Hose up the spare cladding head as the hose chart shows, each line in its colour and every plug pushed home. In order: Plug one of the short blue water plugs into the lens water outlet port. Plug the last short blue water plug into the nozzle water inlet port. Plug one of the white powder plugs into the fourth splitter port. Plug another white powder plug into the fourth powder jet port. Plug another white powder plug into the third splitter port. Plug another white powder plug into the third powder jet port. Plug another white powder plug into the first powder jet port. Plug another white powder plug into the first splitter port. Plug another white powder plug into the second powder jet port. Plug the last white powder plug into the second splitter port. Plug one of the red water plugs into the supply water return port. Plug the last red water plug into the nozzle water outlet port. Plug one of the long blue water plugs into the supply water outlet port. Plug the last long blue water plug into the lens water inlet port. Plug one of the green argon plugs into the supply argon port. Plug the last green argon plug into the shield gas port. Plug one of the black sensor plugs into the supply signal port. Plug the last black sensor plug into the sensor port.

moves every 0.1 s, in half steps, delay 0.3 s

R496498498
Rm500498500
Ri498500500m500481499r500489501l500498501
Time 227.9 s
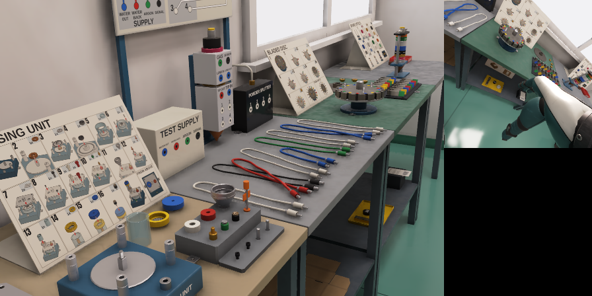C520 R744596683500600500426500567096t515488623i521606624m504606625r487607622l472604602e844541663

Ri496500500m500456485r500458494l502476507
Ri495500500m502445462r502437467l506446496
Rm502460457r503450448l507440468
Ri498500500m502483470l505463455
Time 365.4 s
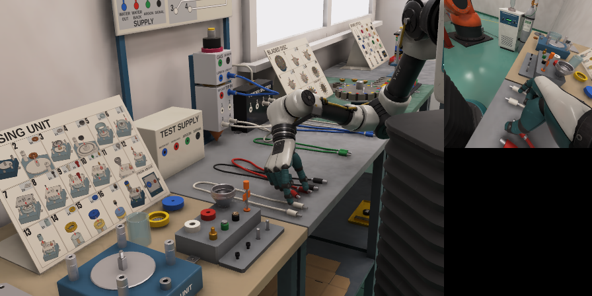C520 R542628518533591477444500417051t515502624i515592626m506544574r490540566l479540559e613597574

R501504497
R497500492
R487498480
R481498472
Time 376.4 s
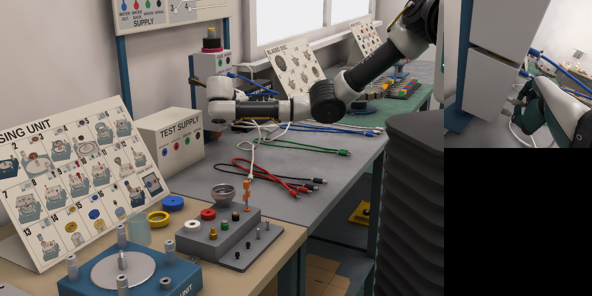C520 R501606628493588547551463578001t517535606i518558608m507545562r490543556l478541551e570582567

R505498504
R505500504
R504502502
R504504502
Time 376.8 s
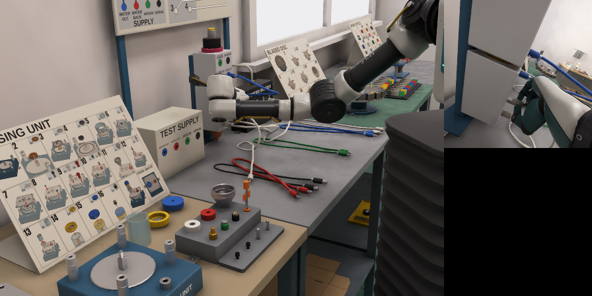C520 R501605629492588547551463578001t517535606i518558608m507545562r490543556l478541551e570582567

R502504499
R501502497
R498498497
R501494497
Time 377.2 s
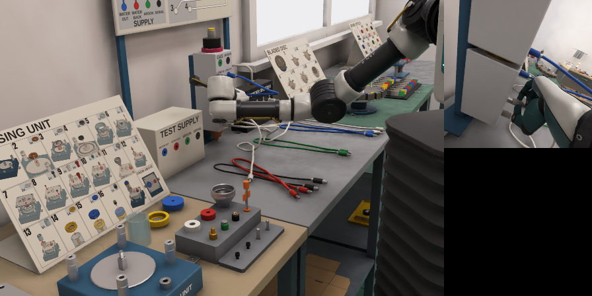C520 R501606630492588547551463578001t517535605i518558607m507545562r490543556l478541551e570582568

R502494499
hold
Rt502521487
hold
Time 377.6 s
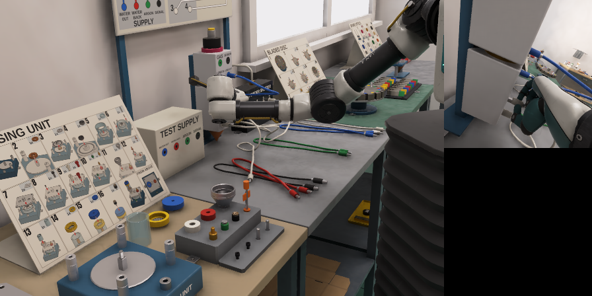C520 R501606629492588547551463578001t518535605i518558607m507545562r490543556l478541551e570582567

hold
R500496500
R496496501
hold
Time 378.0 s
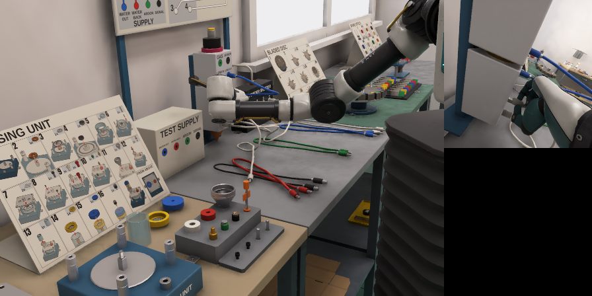C520 R501606629493588547551463578001t517535605i518558608m507545562r490543556l478541551e570581567

hold
hold
R496496501500502500500
R494496502501506502500
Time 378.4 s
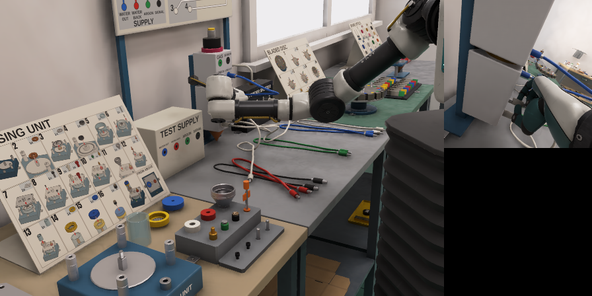C520 R501606630493588547551463578001t516536605i518558608m507545562r490543556l478541551e569581567

R491496501503506501500
R489496502503506501500
R488498503502506503500
R486498504501508504500
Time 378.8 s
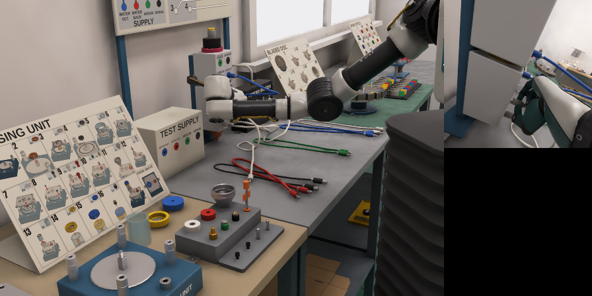C520 R500606630493588548553463576001t516536605i518558608m507545562r490543556l478541551e567580566

R484498506502508503500
R483498504502506503500
R487498502501506502500
R486498504501504502500
